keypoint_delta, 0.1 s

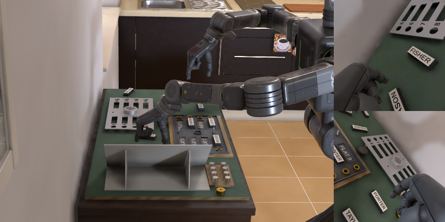R 140 659 2062, 0 100 0, -89 0 -46, 50, tips 15 2 124, 15 91 125, 6 44 74, -10 40 66, -21 39 60. L -32 754 1637, 0 100 0, 89 0 -46, 63, tips 15 6 124, 15 -100 126, 6 -44 74, -10 -40 66, -22 -39 59. Base. Camera 804, 1 37 93, 100 -3 0

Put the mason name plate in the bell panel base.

Rt500501500i500500500m499499500r500500500l500500500 L500514501495500502506500497t500494500i500504500m500500500r500500500l500500500 B500500500
